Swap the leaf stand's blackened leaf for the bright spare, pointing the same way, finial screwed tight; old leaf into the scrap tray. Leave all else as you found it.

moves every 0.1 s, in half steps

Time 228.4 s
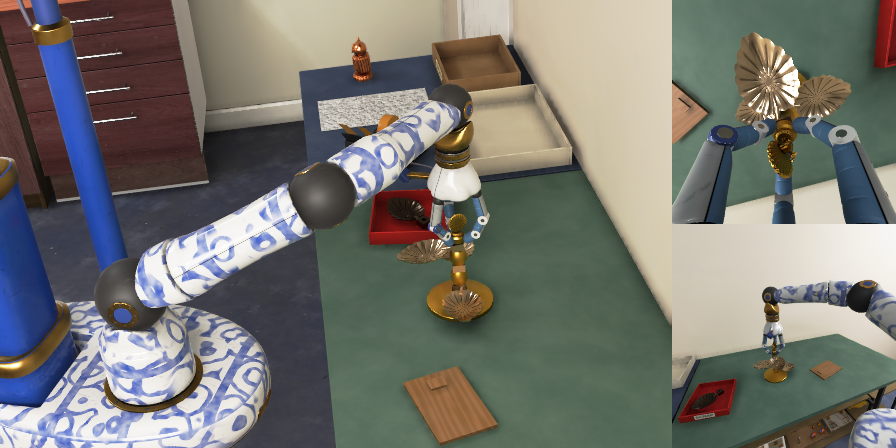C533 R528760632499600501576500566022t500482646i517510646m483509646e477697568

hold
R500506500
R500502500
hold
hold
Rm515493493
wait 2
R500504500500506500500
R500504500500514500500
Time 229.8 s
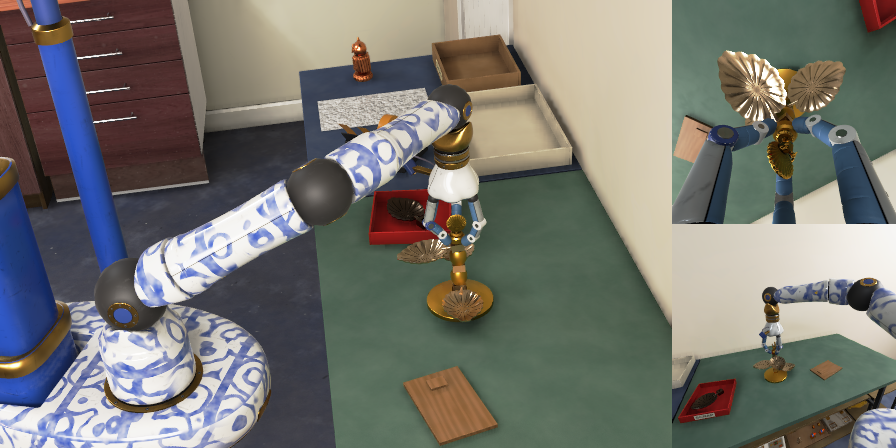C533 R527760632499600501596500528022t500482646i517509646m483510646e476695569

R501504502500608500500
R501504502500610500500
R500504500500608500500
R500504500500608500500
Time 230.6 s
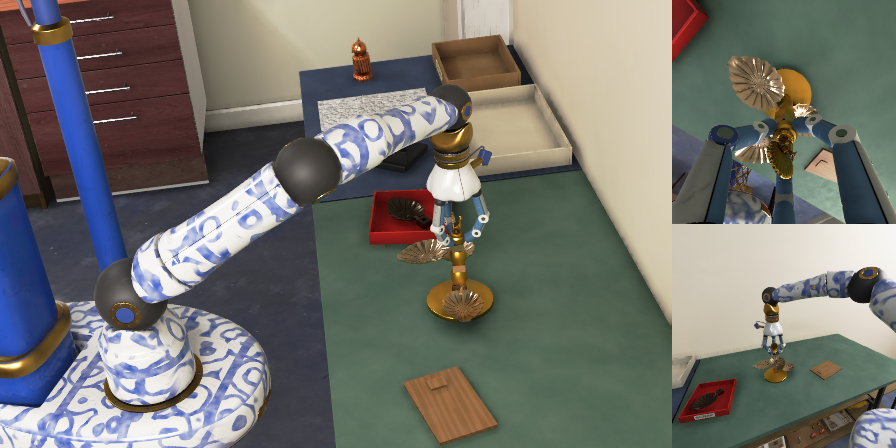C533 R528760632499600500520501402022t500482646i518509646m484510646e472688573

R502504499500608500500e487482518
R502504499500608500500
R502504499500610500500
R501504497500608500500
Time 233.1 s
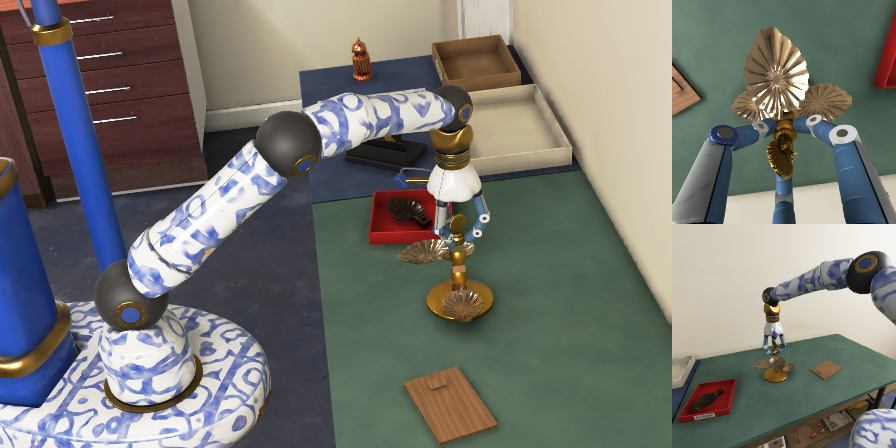C533 R528760631499600501561500579023t500482646i518510646m483510646e466681581

R502504504500476500500t500499500i501501500m499501500
R501504502500452500500t500498500i502501500m498501500
R501502502500426500500t500498500m498502500
R501502502500406500500t500497499i502501500m497503500
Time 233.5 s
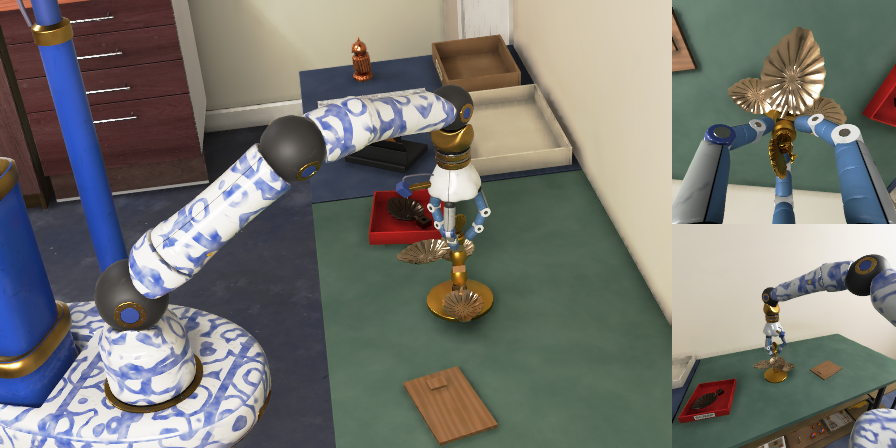C533 R528760632499600501522500598029t500478646i520511646m480511646e467683580

R500500500500398500500m499502500
R500500500500394500500m499501500
R502500499500392500500t500498500i501501500
R500502500500392500500t500498501i501501500m499500500
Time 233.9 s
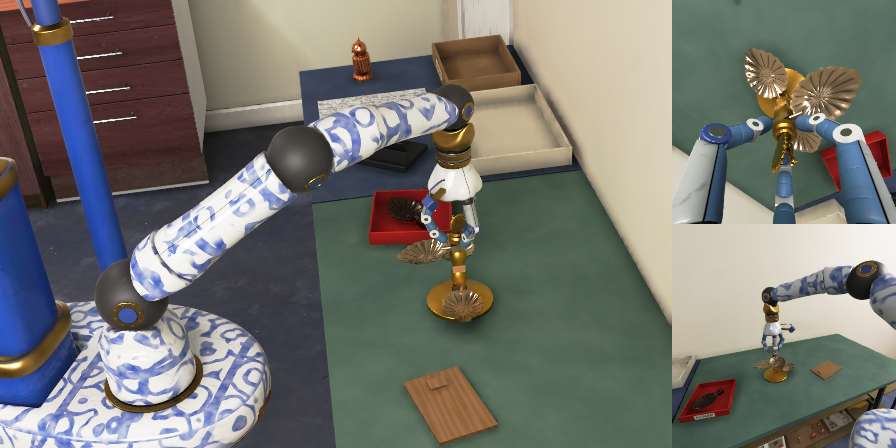C533 R528760632499600500444499583032t500476645i521512646m479513646e470686577

R500502500500392500500t500498501i501501500
R500502500500392500500m499500500
R500502500502392499500i501501500
R499502498502392499500t500499500
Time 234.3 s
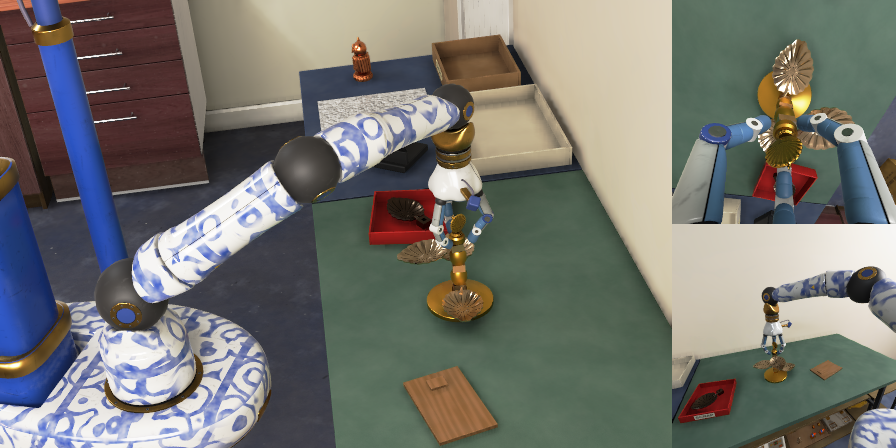C533 R528760632499600501401499516035t500475646i522513646m478513646e472689574

R499502498499394498500
R500502500499394498500
R498504501500392500500
R500502500500392500500
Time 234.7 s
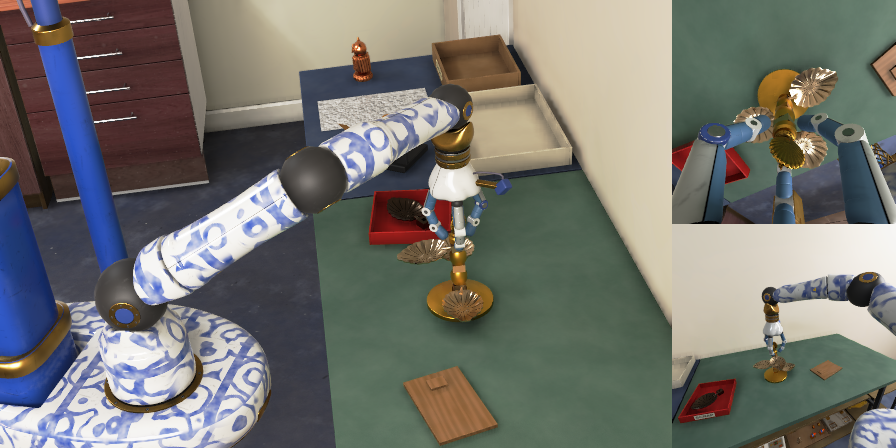C533 R528760632500600501415500448036t500474646i523513646m478513646e474692571

R500502500500392500500
R500502500500392500500
R500502500500392500500
R499502498500392500500
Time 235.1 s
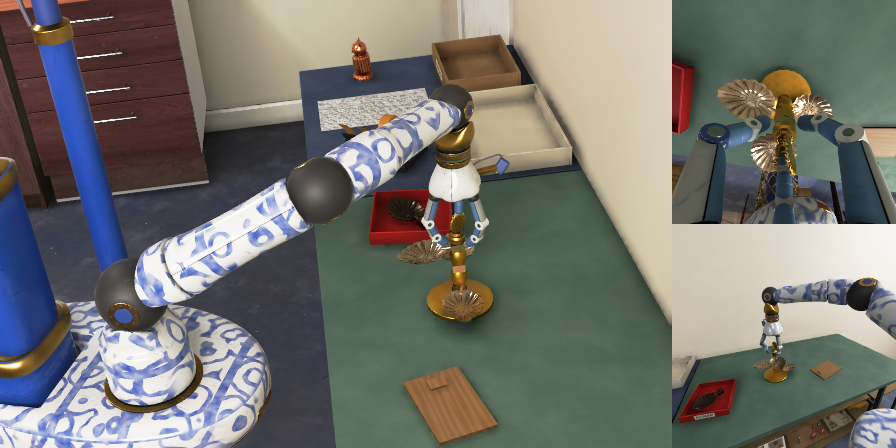C533 R528759632499600501491501400036t500474646i523513646m478513646e476695569

R499502498500392500500
R500504500500394500500
R498502501499392498500
R498502501499392498500
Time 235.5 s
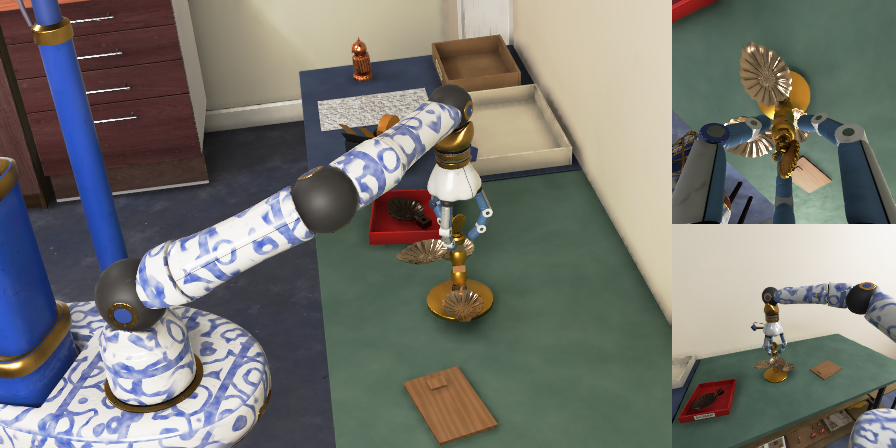C533 R528760632500600501558501419036t500474646i523513646m478513646e477698568

R500502500498392501500
R502502499498392501500e508520498
R500502500500392500500
R499502498500392500500
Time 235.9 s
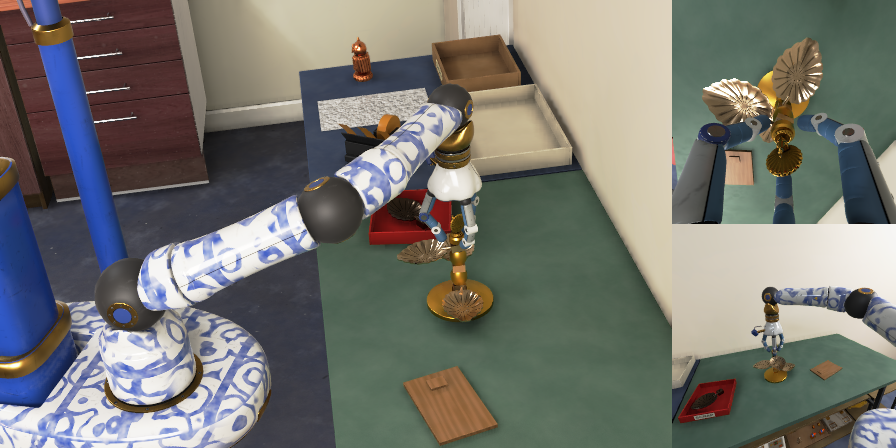C533 R528760632500600501600500498036t500474646i523513646m478513646e479702567

R499502498500392500500
R500502500500392500500
R498504501498400501500
R498502501498436501500
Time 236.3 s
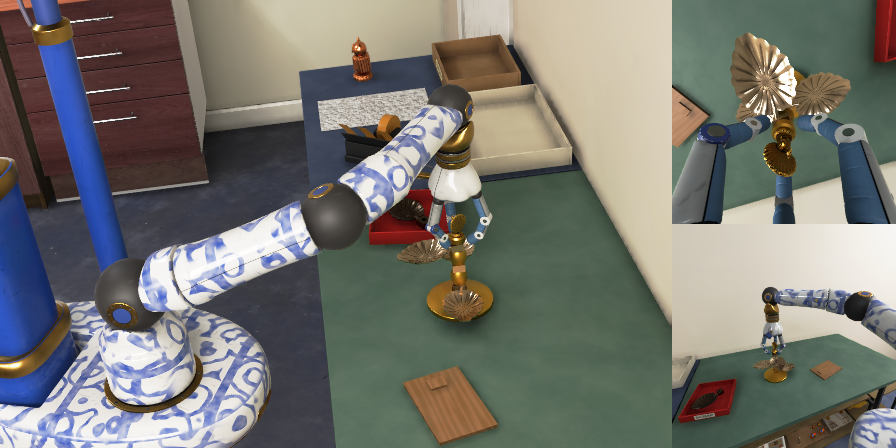C533 R528760632499600501578500562036t500474646i523513646m478513646e480705566

R498502501500478500500
R500502500
hold
Rt500502500i498499500m501499500
Rt500504500i496498500m503498500
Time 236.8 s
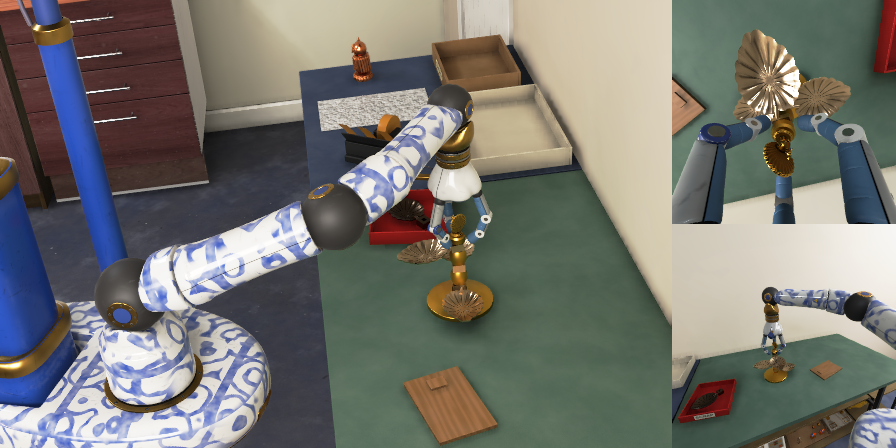C533 R528760632499600501572500570034t500475646i522513646m478512646e480705566

R499502498500502500500t500504500
Rt500504500i496498500m503498500
R500502500500504500500t500504500i496498500m503498500
R500502500500510500500t500504500i496498500m503498500
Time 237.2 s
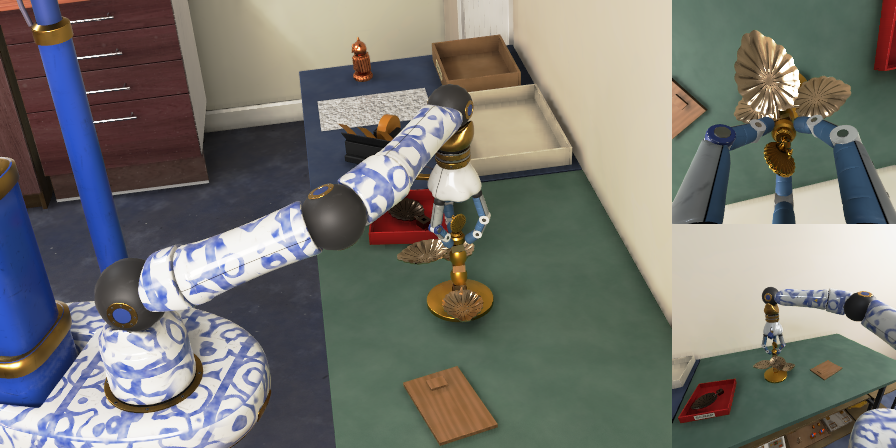C533 R528760632499600501573500568027t500479646i518511647m481511646e480705566

R500502500500520500500t500499500i501500500m503498500
R500502500500544500500t500504498i494497497m505497498
R500504500500572500500t500509496i488493494m510494495
R500504500500592500500t500514494i483491491m514492492
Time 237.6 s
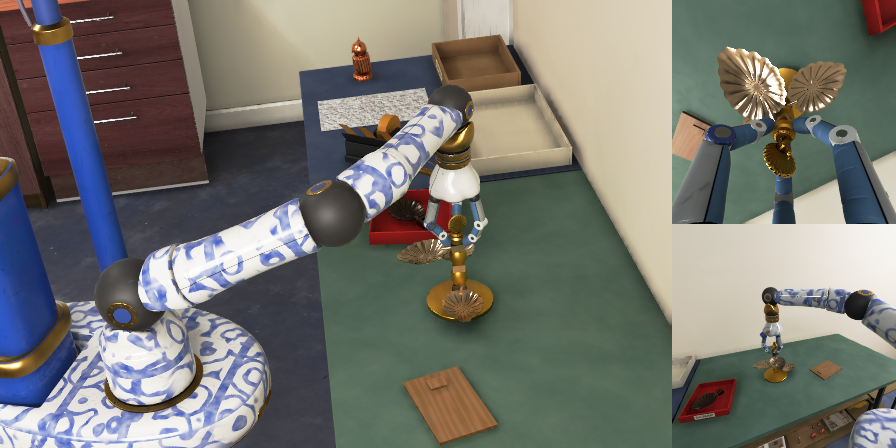C533 R528760632499600500592501540023t500479646i517510646m484509646e479704566

R500502500500602500500
R500504500500606500500i486491492e496490502
R500504500502608499500
R500504500502608499500
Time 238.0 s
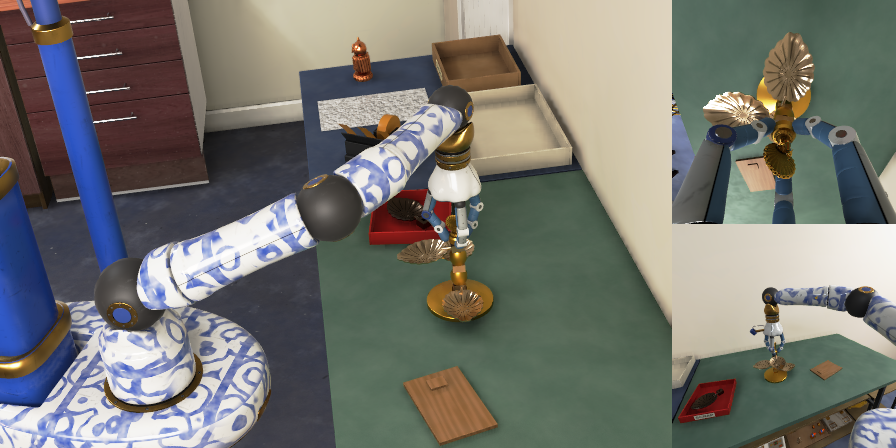C533 R528760632499600501589501454022t500480646i516510646m484509646e479701567

R500504500500608500500
R501504502500606500500
R501504502500606500500
R500504500500608500500
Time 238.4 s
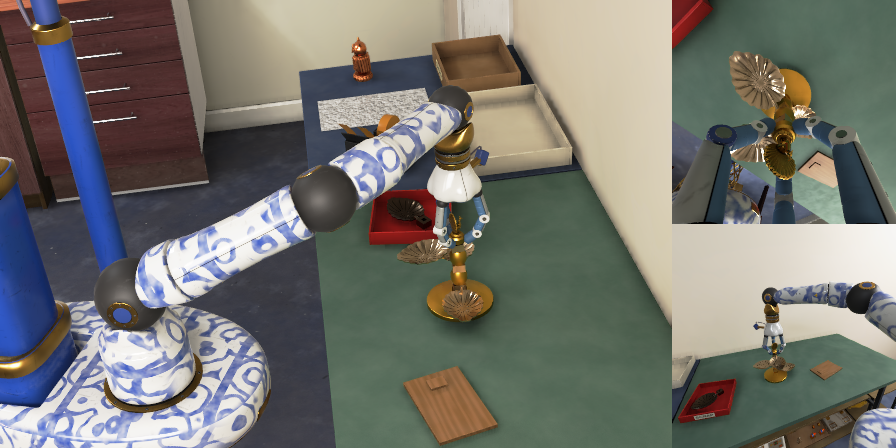C533 R528760632499600501528501404022t500481646i516510646m484509646e477698568

R503504501500608500500
R502504499500608500500
R500504500500606500500
R500504500500608500500
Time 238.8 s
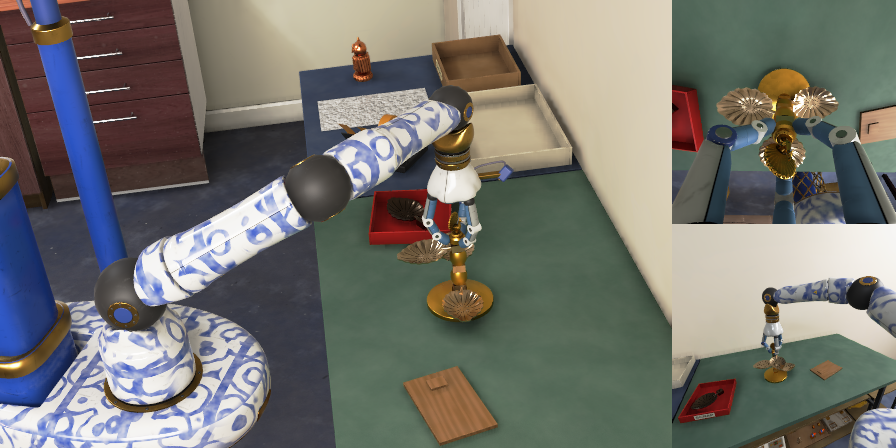C533 R528760632499600501449500414022t500481646i516510646m484509645e475694569

R502504499500606500500i487489493
R502504499500608500500
R502504499500608500500
R502504499500608500500
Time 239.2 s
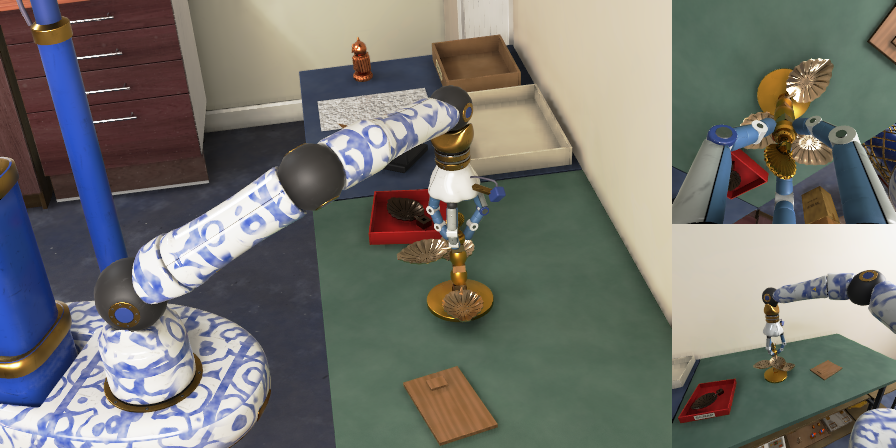C533 R528760632499600501402500478022t500481646i516510646m484510645e473690571

R502504499500606500500
R502506499500608500500e494490510
R502504499500606500500
R502504499500608500500
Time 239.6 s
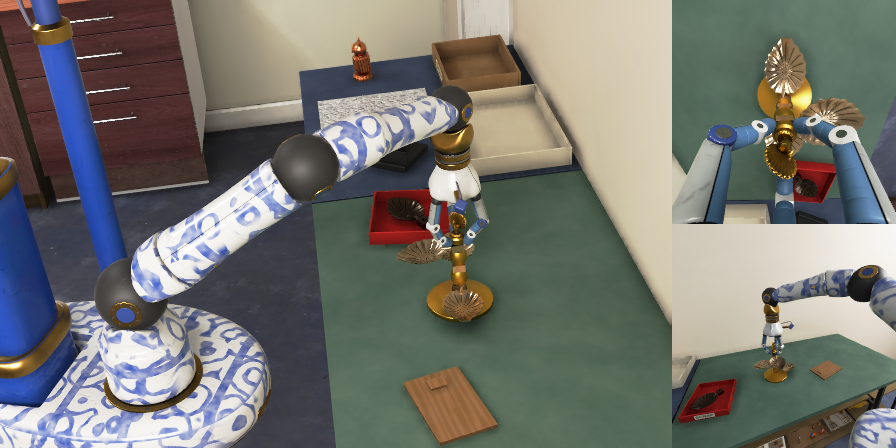C533 R528760632500600501417499556022t500481646i517510646m484510645e471688574

R500506500500608500500
R500504500500606500500
R500504500501608502500
R500504500501608502500
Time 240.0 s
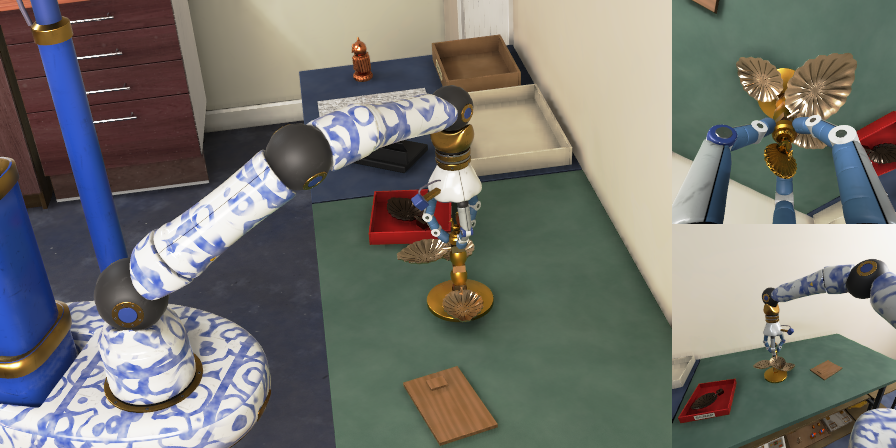C533 R528760632499600501474499597022t500481646i517510646m485510645e469685577

R500506500500608500500
R500506500500608500500t500511495m512491493
R500504500500598500500
R500504500500560500500
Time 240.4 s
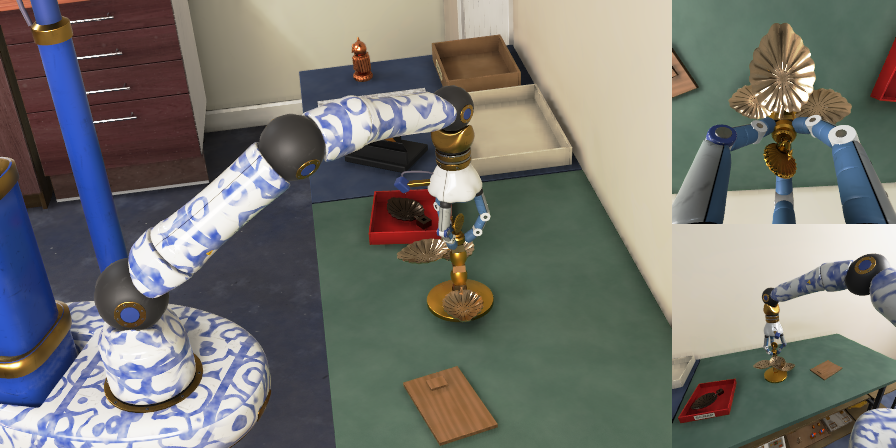C533 R528760632499600501555500583022t500480646i517509646m484509645e467682580

R500504500500522500500
hold
hold
Rt500509496i489493494m509494495
R500502500500496500500t500503499i496497499m503498499
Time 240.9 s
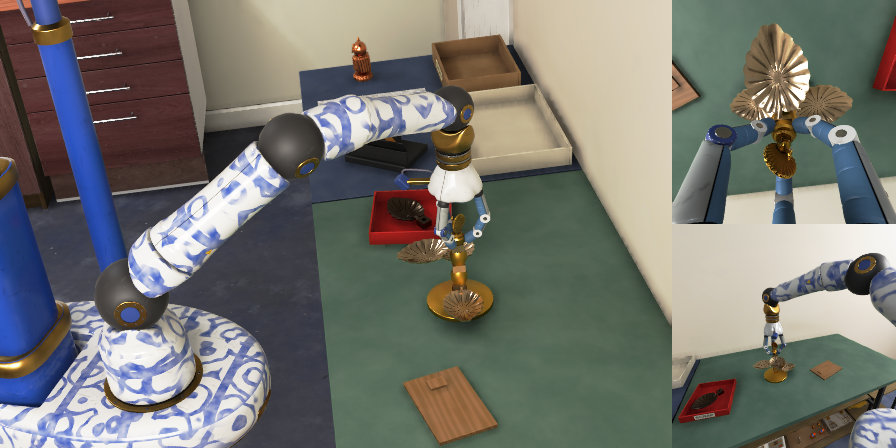C533 R528760632499600501559500581022t500480646i517509646m484509645e467682581

R500502500500488500500t500499500i501500500m499500500
R500502500500476500500t500499500i501501500m499501500
R500502500499452498500t500498500i502501500m499501500
R500502500499428498500t500498500i502501500m499501500
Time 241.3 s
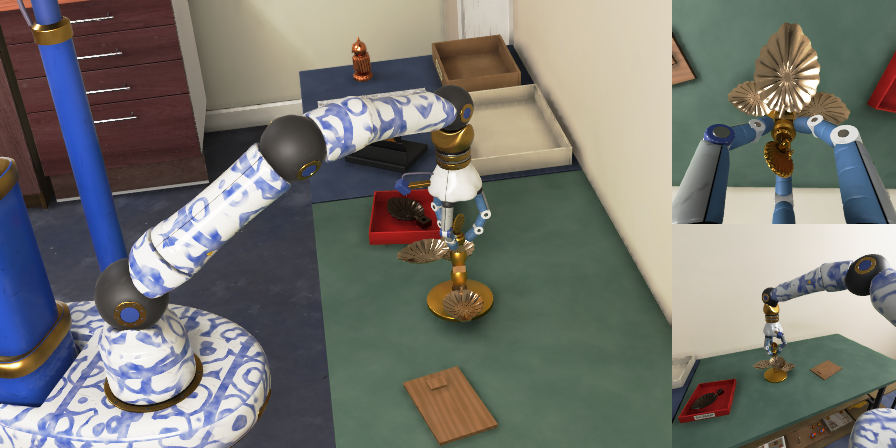C533 R528760632500600501535500594027t500478646i519511646m482510646e467683580

R499502498500408500500t500497500i503501500m498502500
R500500500500396500500
R500500500500392500500i502501500m498501500
R498502501500392500500t500499500m498501500
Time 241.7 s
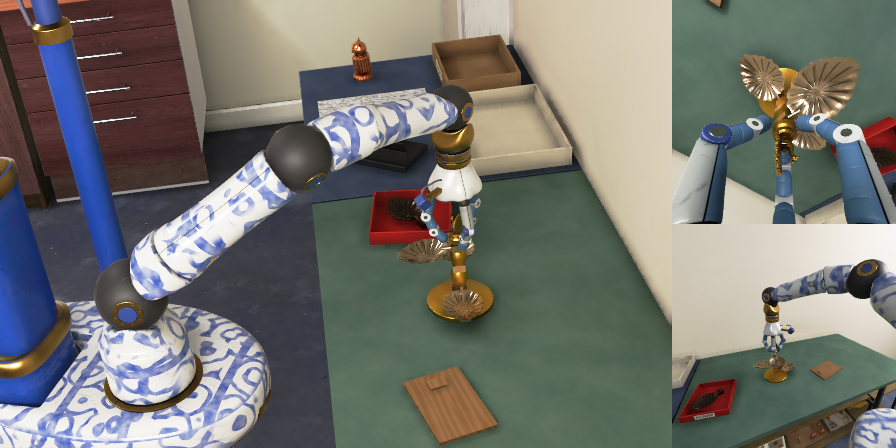C533 R528760632499600501459499591032t500475646i521512646m480511646e469685577

R500502500500392500500i501501500m497501501
R500502500500392500500t500499500
R500502500500392500500m498501501
R500500500500392500500i501500500
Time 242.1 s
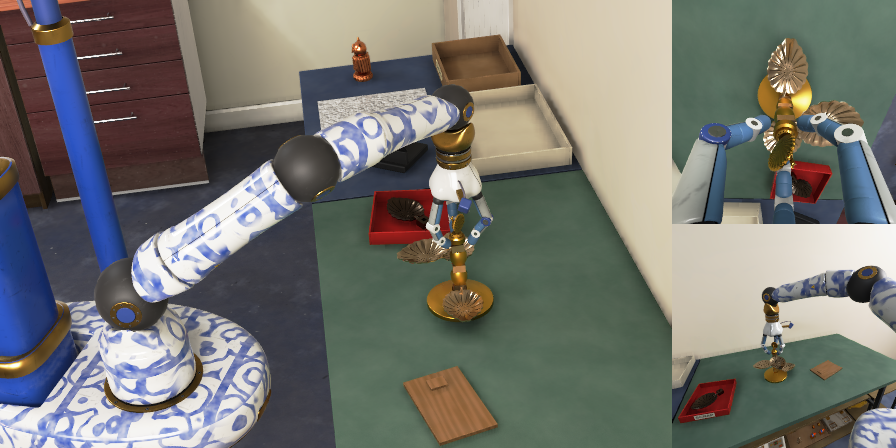C533 R528760632499600501405499532035t500474646i522513646m478512647e472688574

R497502499500390500500
R500502500500392500500
R500502500500392500500
R500502500499392498500
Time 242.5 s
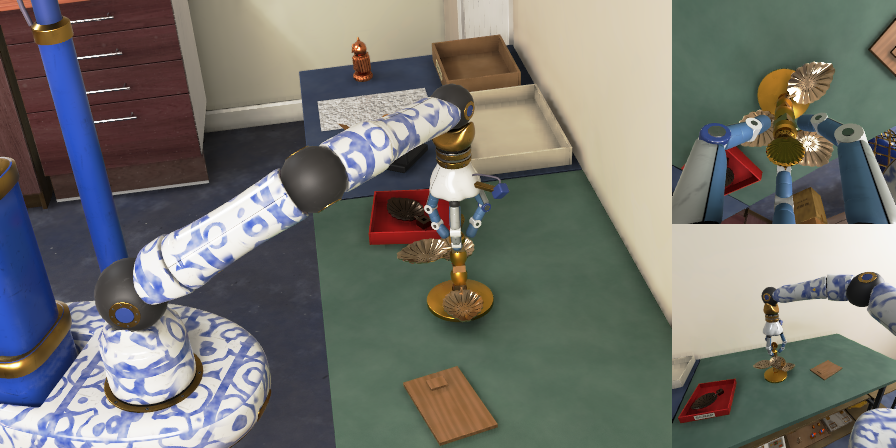C533 R528760632499600500412499452036t500474646i523513646m478513647e474692571

R499502498499392498500
R499502498500392500500
R498502501500392500500
R498502501500392500500
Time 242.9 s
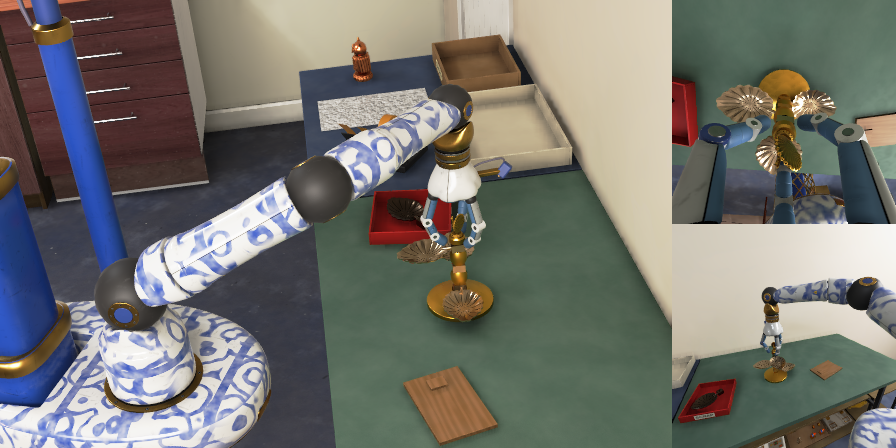C533 R528760632500600500476500403036t500474646i523513646m478513647e476695569

R500502500500392500500
R500504500500392500500
R500502500500390500500
R500502500500392500500
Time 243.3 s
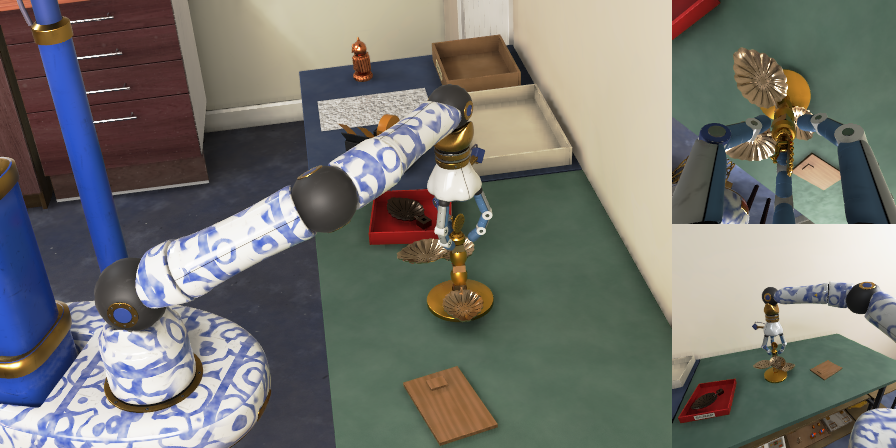C533 R528760632500600501546501411036t500474646i523513646m478513647e477698568

R500502500500392500500
R499502498498392501500
R500502500498392501500
R500502500500392500500e507518496
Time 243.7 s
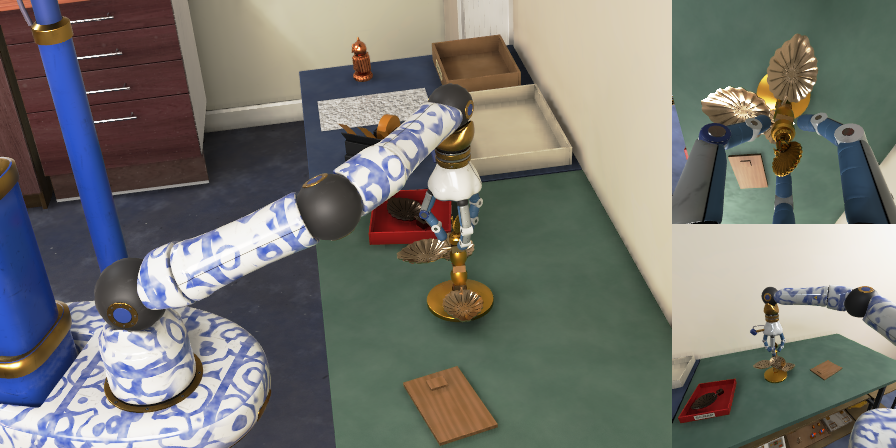C533 R528760632499600500596501473036t500474646i523513646m478513647e478701567

R500504500500392500500
R499502498500392500500
R498502501500392500500
R500502500500398500500
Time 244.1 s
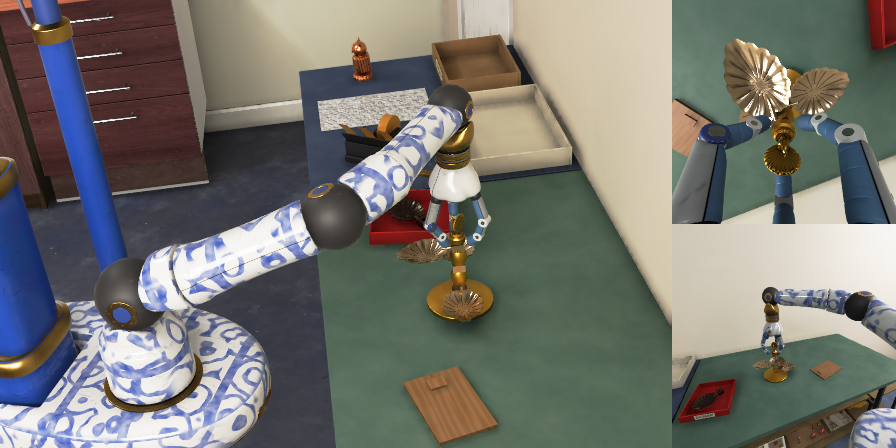C533 R528760632499600501585500552036t500474646i523513646m478513647e480705566

R500502500500436500500
hold
hold
hold
Rt500505500i496498500m505497500
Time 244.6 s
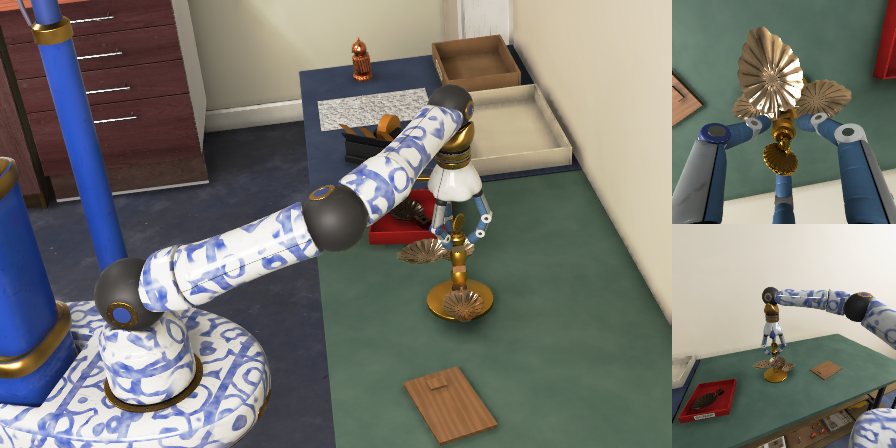C533 R528760632499600501568500574036t500474646i523513646m478513647e480705566

hold
R500502500500502500500i496498500
R500502500500504500500t500505500i496498500m504498500
R500502500500510500500t500499500i496498500
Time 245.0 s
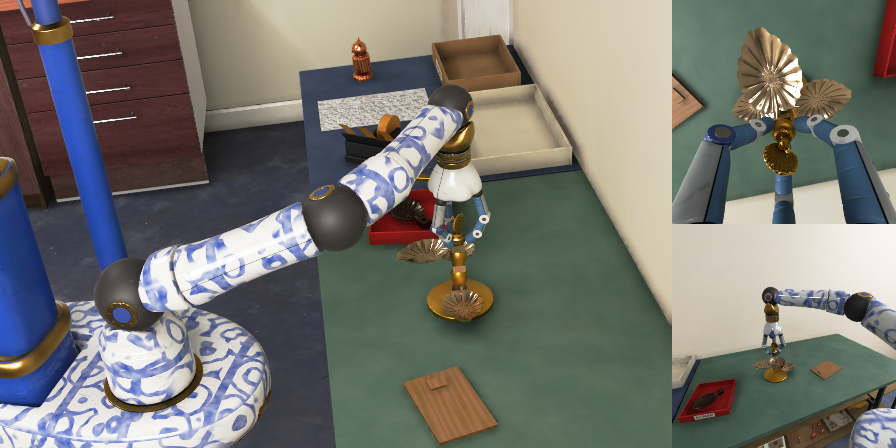C533 R528760632499600501569500572026t500479647i518510647m482510647e480705566

R500502500500520500500t500503499i497498499m504498498
R500504500500544500500t500508496i491495495m510494494
R497504499500570500500t500513494i486492492m515490491
R497504499500592500500t500513494i485493492m515490491
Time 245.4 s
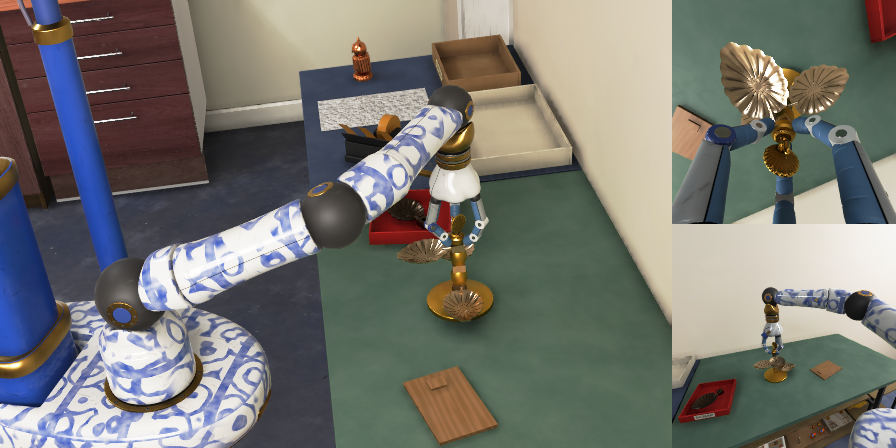C533 R528760632499600501592500539022t500480646i517509646m484510646e480704566

R500504500500604500500e496492502
R500504500500608500500m514489492
R500504500500608500500
R500504500500608500500
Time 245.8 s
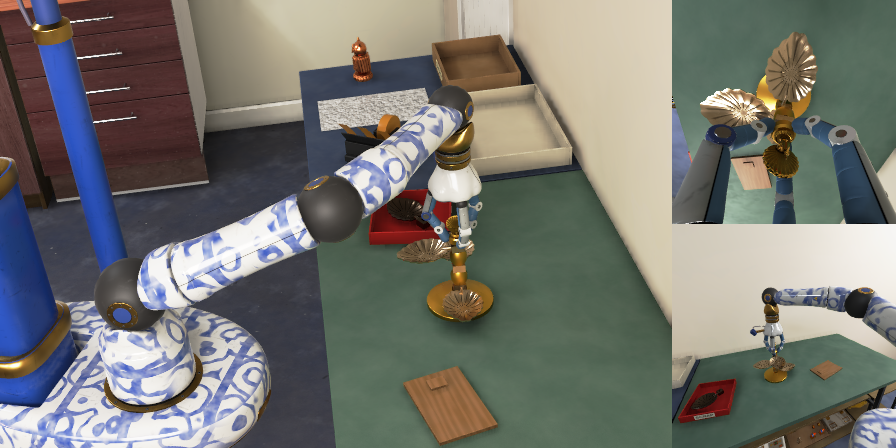C533 R528760632499600500595501469022t500480646i516509645m484510646e479702567

R500506500502610499500
R500506500502608499500
R500504500500610500500
R501504502500608500500
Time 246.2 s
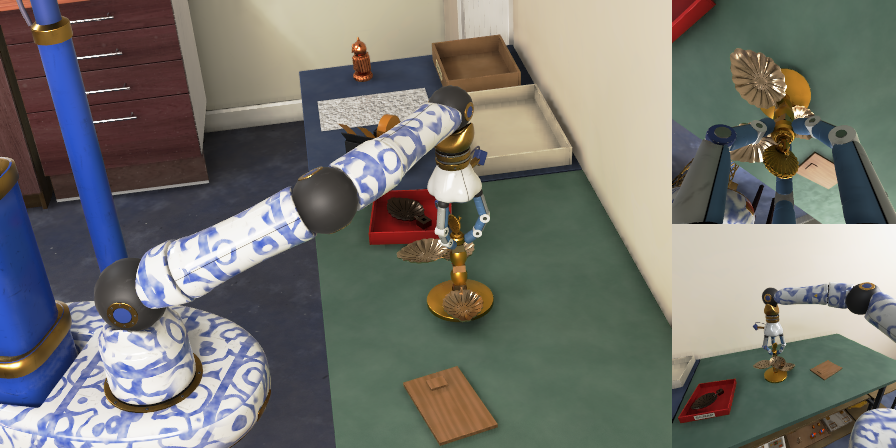C533 R528760632499600500542501409022t500480646i516509645m484510646e477698568

R501504502500608500500
R501506502500608500500
R501506502500608500500
R501504502501610497500
